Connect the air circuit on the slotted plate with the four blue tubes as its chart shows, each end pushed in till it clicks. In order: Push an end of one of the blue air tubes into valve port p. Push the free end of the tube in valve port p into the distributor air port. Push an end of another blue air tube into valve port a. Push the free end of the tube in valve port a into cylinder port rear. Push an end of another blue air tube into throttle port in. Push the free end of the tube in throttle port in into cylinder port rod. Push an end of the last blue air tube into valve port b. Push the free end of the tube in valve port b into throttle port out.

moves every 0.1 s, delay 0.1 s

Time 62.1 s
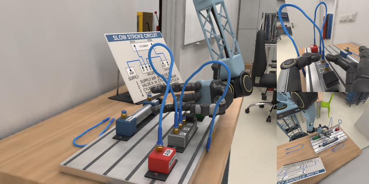C514 R535549422430509429429501570015t500480658i530617663m500518661r470615665e553435487

R516494501518506481500t500496500i500506495m500504500r500508494e521440519
R514494499518507481500t500494500m500507500
R513495496517509481500
R513495495516511481500m500503500
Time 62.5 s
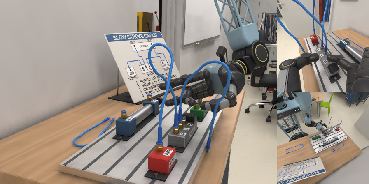C514 R541548423430543442437501577024t500476658i530624657m500523660r470625657e561412492

R513495497515513484500
R513495496514514488500
R513496494513515490500
R512497493511516493500
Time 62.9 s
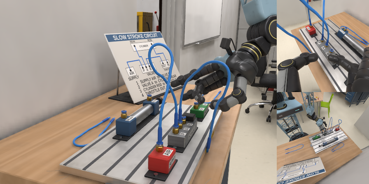C514 R547547421433566465452497588027t500474658i530624657m500524660r470625657e574392477

R512498493510517497500
R512500491510518499500
R512502488509520503500
R511504487509521506500
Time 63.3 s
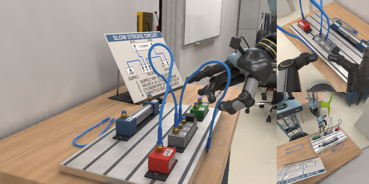C514 R552546419431572491474488596027t500474658i530624657m500524660r470625657e585386458

R509506485508522510500
R506508483507523514500
R505511482507523518500
R503512481506522520500
